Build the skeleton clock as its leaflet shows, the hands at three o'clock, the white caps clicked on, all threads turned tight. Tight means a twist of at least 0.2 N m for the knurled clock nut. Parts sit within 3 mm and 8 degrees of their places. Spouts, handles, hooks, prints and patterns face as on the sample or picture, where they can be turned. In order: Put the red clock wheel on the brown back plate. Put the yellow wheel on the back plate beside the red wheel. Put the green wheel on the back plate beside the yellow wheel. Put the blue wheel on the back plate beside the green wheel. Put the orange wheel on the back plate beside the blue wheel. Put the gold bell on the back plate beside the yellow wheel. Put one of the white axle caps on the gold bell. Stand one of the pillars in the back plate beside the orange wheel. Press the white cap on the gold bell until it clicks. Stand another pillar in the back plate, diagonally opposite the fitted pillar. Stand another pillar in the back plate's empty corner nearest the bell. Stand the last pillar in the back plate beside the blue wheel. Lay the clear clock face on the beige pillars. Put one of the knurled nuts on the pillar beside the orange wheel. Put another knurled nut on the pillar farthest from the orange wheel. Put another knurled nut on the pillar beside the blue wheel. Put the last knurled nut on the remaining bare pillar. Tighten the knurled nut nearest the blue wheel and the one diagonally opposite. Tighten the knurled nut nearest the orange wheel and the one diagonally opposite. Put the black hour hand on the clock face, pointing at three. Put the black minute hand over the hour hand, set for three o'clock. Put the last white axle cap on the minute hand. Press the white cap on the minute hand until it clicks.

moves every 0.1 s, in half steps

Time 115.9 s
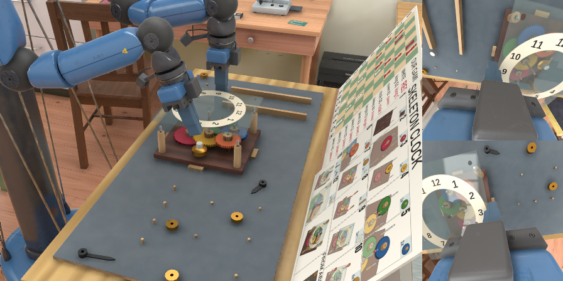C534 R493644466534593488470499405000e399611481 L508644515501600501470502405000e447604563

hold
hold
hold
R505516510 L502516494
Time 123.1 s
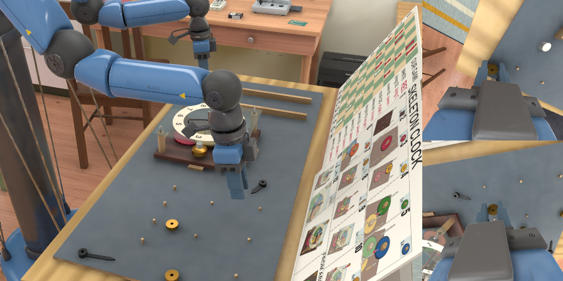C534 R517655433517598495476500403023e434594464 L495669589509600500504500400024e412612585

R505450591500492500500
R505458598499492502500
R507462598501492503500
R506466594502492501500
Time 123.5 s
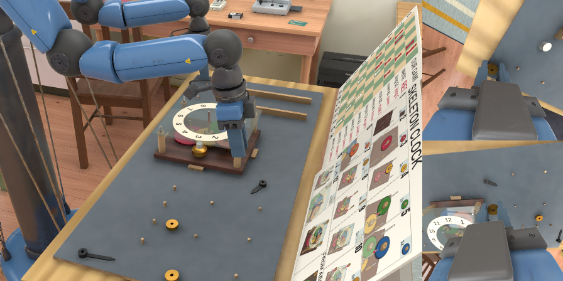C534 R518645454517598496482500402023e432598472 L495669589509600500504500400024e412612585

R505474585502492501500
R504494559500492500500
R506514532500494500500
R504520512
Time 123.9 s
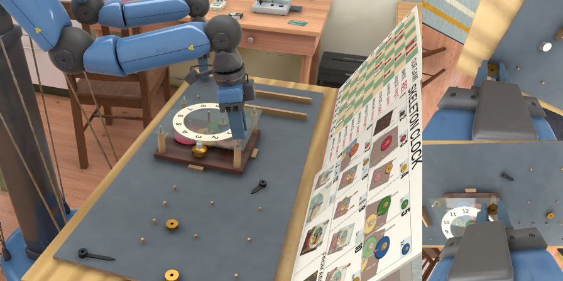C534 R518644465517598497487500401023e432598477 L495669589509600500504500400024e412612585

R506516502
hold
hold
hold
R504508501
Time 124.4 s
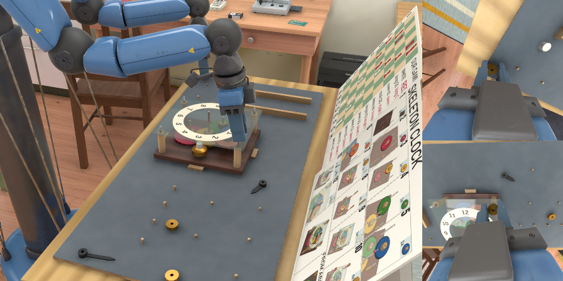C534 R518645465517598498487500401023e431598477 L495669589509600500504500400024e412612585

R504514501
R502520501
R502522501
R504516501
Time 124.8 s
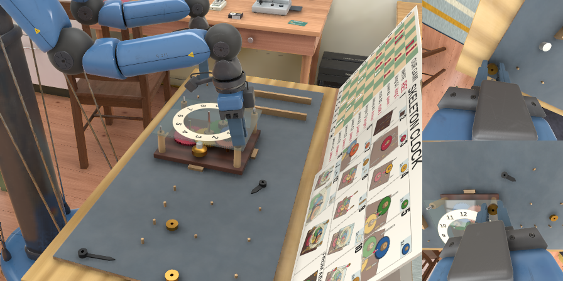C534 R518648465517598497487500401023e431599477 L495669589509600500504500400024e412612585

R504508501
hold
hold
R504504501
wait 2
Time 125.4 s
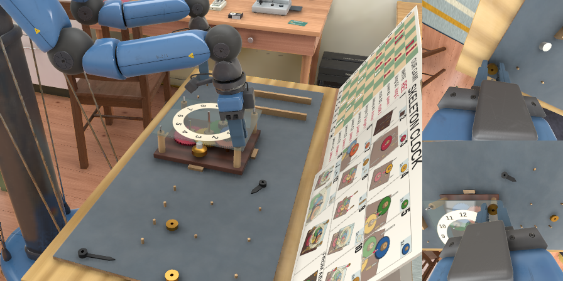C534 R518648465518598498487500401023e431599477 L495669589509600500504500400024e412612585

hold
R504504501500500500510
R504504501500500500508
hold
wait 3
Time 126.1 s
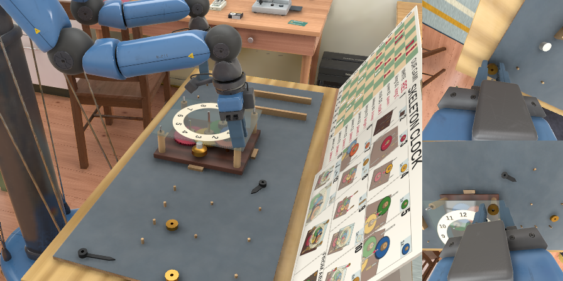C534 R518648465518598498487500401031e431599477 L495669589509600500504500400024e412612585

hold
hold
R504488501499500502507
R499474496501502503500
R482474472503508503500
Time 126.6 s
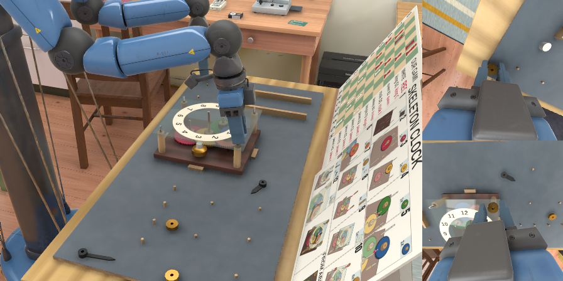C534 R518645465517599498486500401031e431598477 L495669589509600500504500400024e412612585

R464486447502512505500
R454506434502512507500
R449522428502512507500
R449530424502512507500
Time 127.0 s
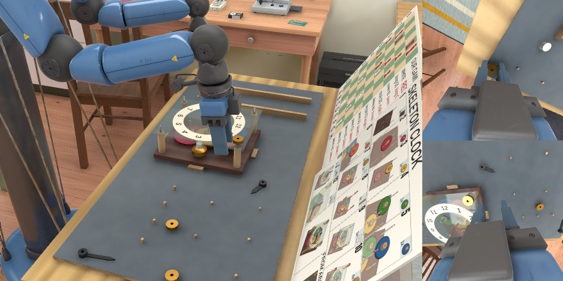C534 R507645451513599498477501403038e426601472 L495669589509600500504500400024e412612585

R447532423502512507500
R446532425502512507500
R448532426502512507500
R448534426500512506500
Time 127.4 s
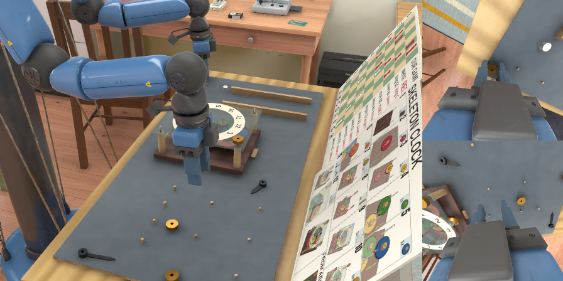C534 R494651434508600500468502405038e419603467 L495669589509600500504500400024e412612585

R449534428500512506500
R457540438500512506500
R466546452500512506500
R480540474500512506500
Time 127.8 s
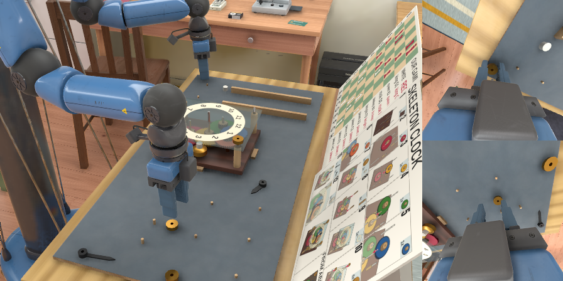C534 R484660420503600500459501409038e416604463 L495669589509600500504500400024e412612585

R493530491500512506500
R501520498501508504500
R504512499
hold
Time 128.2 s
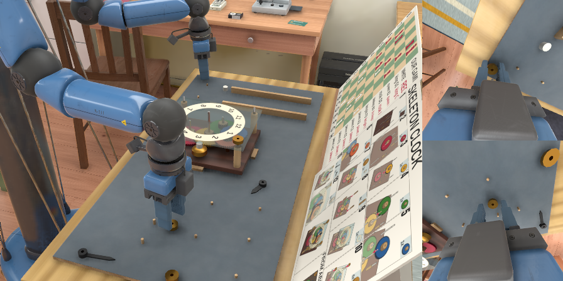C534 R483664418500600500454500411038e417603462 L495669589509600500504500400024e412612585

hold
hold
hold
R503516503
R501526503
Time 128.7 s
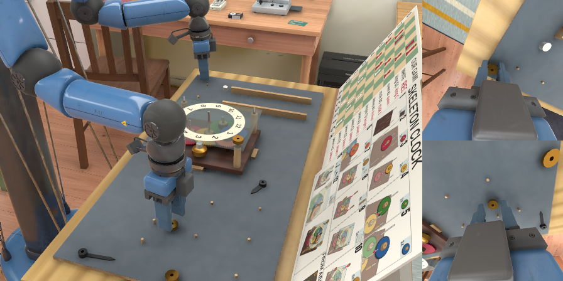C534 R483666418500600500454500411038e417603462 L495669589509600500504500400024e412612585

R502526501
R502522501
R504514501
hold
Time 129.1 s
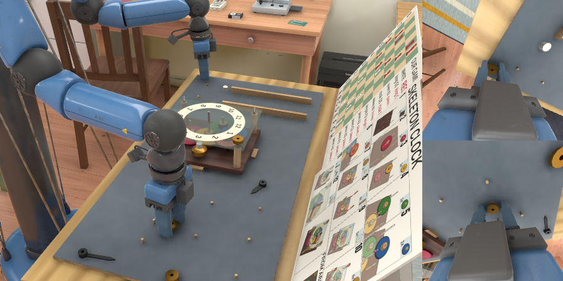C534 R482670418500600500454500411038e417603462 L495669589509600500504500400024e412612585

hold
hold
R502502501499500502462
hold
hold
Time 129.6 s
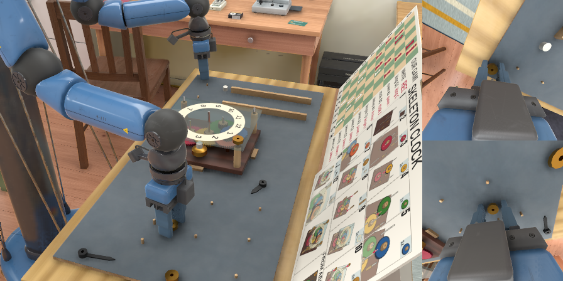C534 R483670418500600500454500411038e417603462 L495669589509600500504500400024e412612585

hold
hold
hold
hold
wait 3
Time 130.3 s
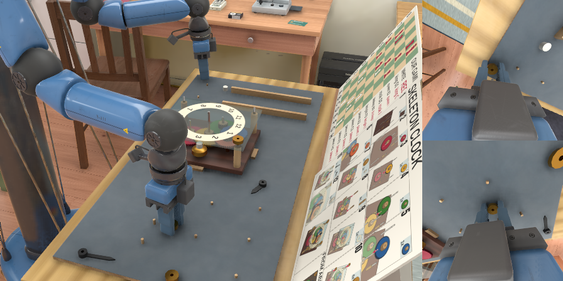C534 R483670418500600500454500411024e417603462 L495669589509600500504500400024e412612585

R501482503500498500500
R503458503500496500500
R507434509500492500500
R513418522500488500500
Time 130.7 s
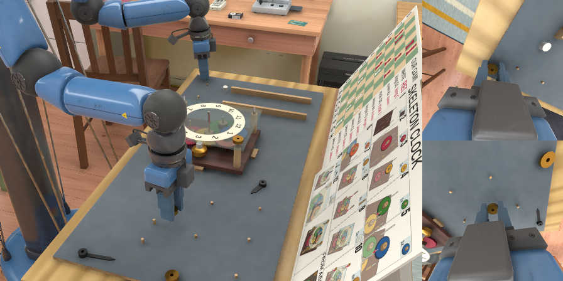C534 R483658420500600500458500409024e417604463 L495669589509600500504500400024e412612585

R528426546499486502500
R542442571499486502500
R550460586500488500500
R551476593502488501500
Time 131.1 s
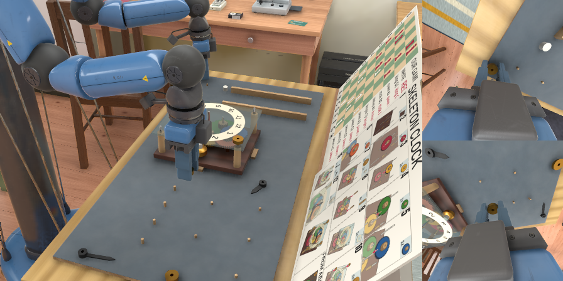C534 R492646435500600499467499405024e421603467 L495669589509600500504500400024e412612585

R553486594502486501500
R553490594500486500500
R553494596500488500500
R554494596502488501500
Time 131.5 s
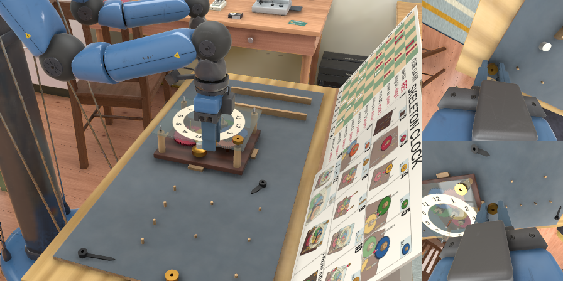C534 R503643456500600499477499403024e428600473 L495669589509600500504500400024e412612585

R553492594502486501500
R553492594500486500500
R555494594500486500500
R555494594500486500500
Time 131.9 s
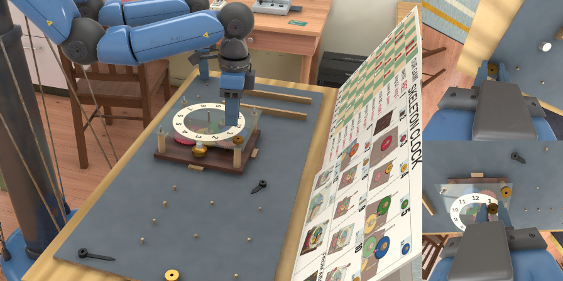C534 R515641477499600499488499401024e437595480 L495669589509600500504500400024e412612585

R553492596501488498500
R553494594501488498500
R551506589500486500500
R548518579502486501500
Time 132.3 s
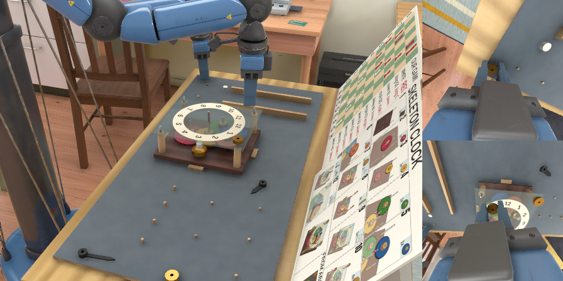C534 R525640497499600499499499400024e448585489 L495669589509600500504500400024e412612585

R533528550502488501500
R518534521501490498500
R509528505
R506518500
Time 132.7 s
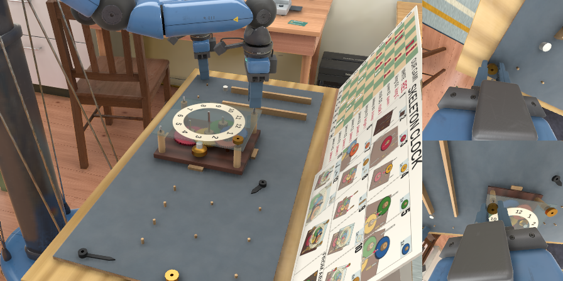C534 R528645502500600499504499400024e452581493 L495669589509600500504500400024e412612585

R506512500
hold
hold
hold
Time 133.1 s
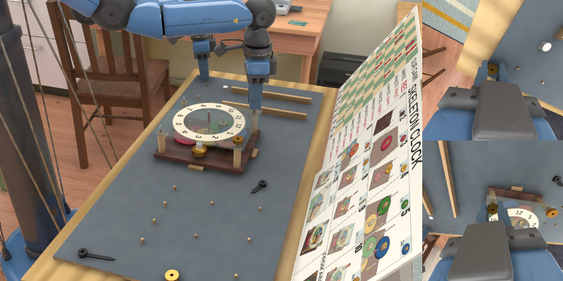C534 R528646502500600499504499400024e452581492 L495669589509600500504500400024e412612585

hold
hold
R508506501
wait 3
R508510503
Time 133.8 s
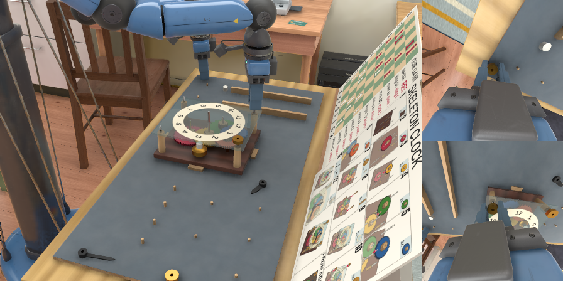C534 R528646502500600499504499400024e452580492 L495669589509600500504500400024e412612585

R508516503
R508520501
R508522501
R508516503
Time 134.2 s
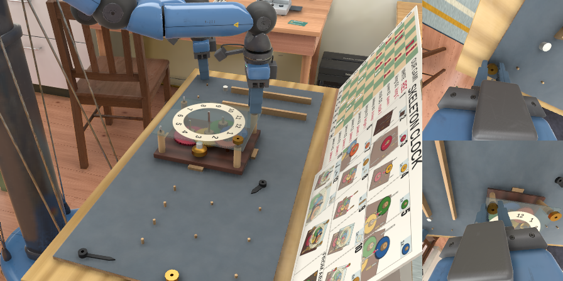C534 R528649502500600500504500400024e453580492 L495669589509600500504500400024e412612585

hold
hold
R508508501499500502510
R508508501499500502507
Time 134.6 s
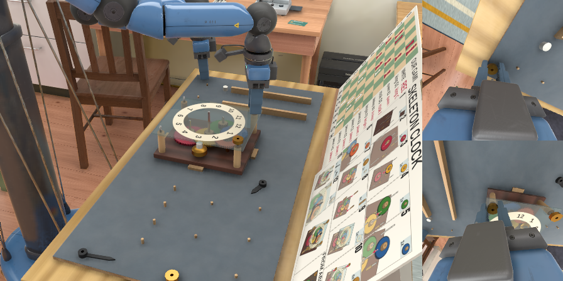C534 R528649502499600499504500400024e453579493 L495669589509600500504500400024e412612585

hold
hold
hold
hold
hold
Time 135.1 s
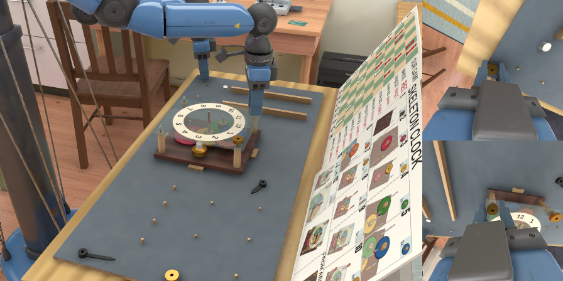C534 R529650501499600499504499400031e453579493 L495669589509600500504500400024e412612585

hold
R506502502 L504500501
R506492502e480510491 L504490501e485484501
R508482503e483496489 L504482501e485472501
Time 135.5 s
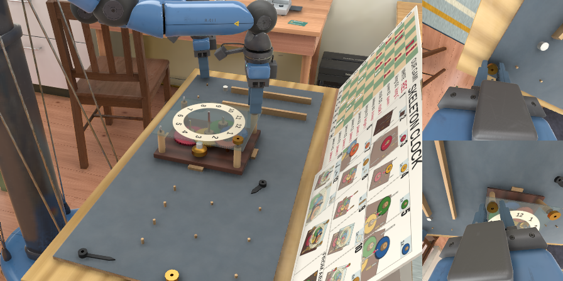C534 R528647501499600499504499400031e453578493 L495667589509600500504500400024e412611585

R509484503e484496490 L502484501e485474501
Re483510489 L501494503e483488500
R508504503
hold
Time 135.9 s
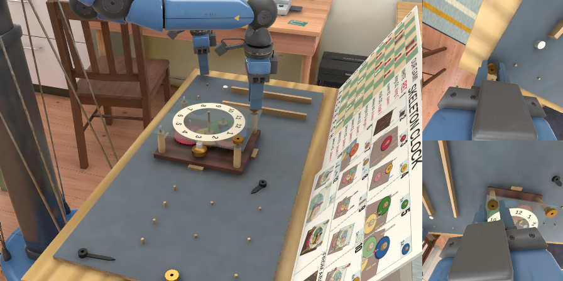C534 R528645502500600499504499400031e453575493 L495665589509600500504500400024e412608585

hold
hold
R503488492500504500506 L502488490500508500500
R497474480501510498500 L499472474500516500500
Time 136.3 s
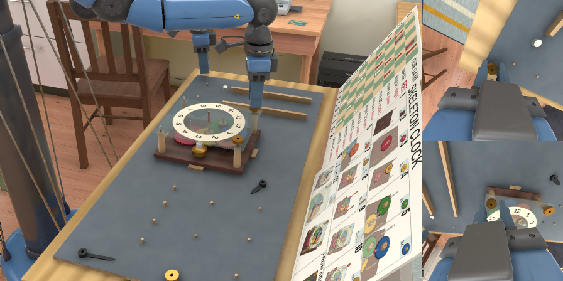C534 R528643500500600499502499400031e453576492 L495663587509600500500500400024e412608585

R485478452499514497500 L494470445501520503500
R477492423498514499500 L490472416499522502500
R471504409500514500500 L489474402499524502500
R471510404500512500500 L488474398499524502500
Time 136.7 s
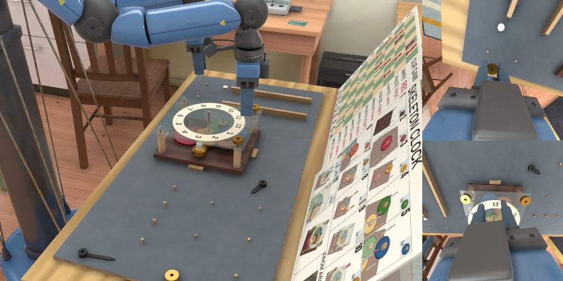C534 R521640483501600499491499400037e445584485 L492656568508600499483501402024e411608586

R471514402498512499500 L489474396497524501500
R471514404498514499500 L489476396497524501500
R468512406498514499500 L489476396497524501500
R469512404498514499500 L489474396497524501500
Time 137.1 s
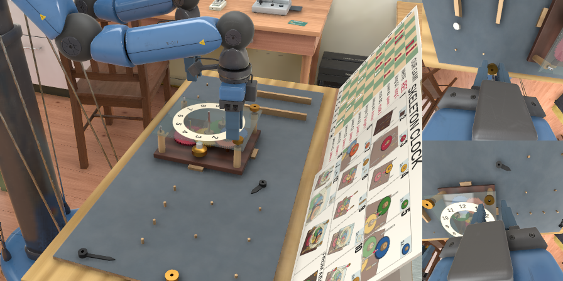C534 R513642461502600498481499402037e437591476 L488649545508600497465500406024e416608585

R470512402498514499500 L489474396498524499500
R469512404499514497500 L491474397498524499500
R469514404499514497500 L490476399499524502500
R469514404498514499500 L491482407499522502500
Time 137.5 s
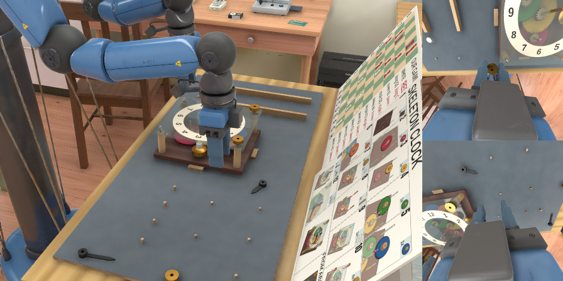C534 R505645439504600498470499405037e431594468 L485643522507600496448501414024e424607579

R469512404498512499500 L495500437497522501500
R469510404498514499500 L500516470498520499500
R469510404498514499500 L502520490
R470510406499514497500 L503514499
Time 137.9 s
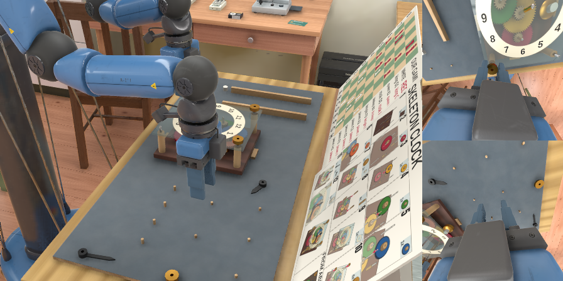C534 R497646417504600497460499408037e427594460 L484645515507600495439500421024e427607575

R468512406499514497500
R469516404498512499500 L504506501
R468526406500514500500
R471536411501514498500
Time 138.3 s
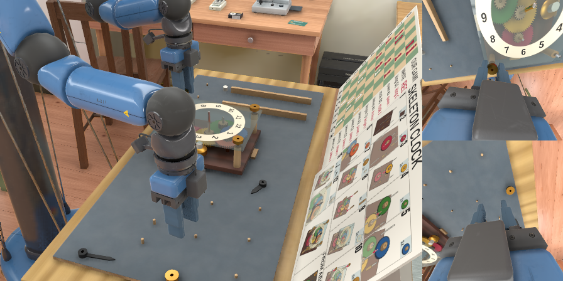C534 R489651396505600497451500413037e426591451 L484646515507600495439500420024e426607575

R476552425499514497500
R483560447499514497500
R493552472499514497500 L503502503
R501538492498512499500
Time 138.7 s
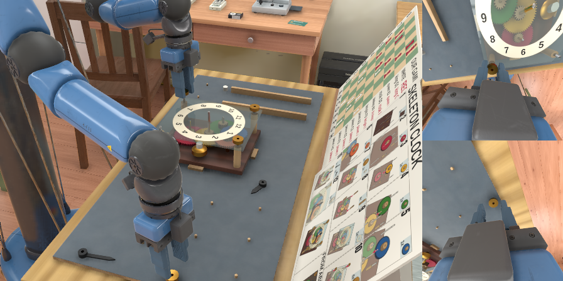C534 R486662386507600496442501419037e426587444 L484646515507600495439500420024e426607575

R502524501498508499500
R504514501
hold
hold
hold
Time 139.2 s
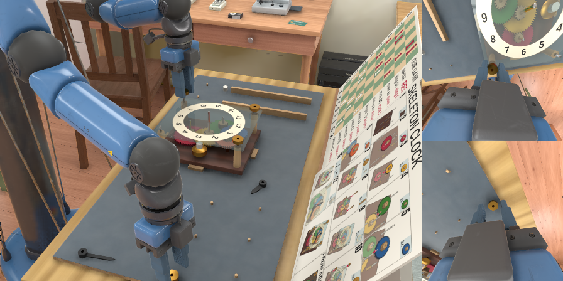C534 R486664385507600495440500420037e427587443 L484646516507600495439500420023e426607575

hold
R501502503
R501500504 L503502503
R501500503500502500500
hold
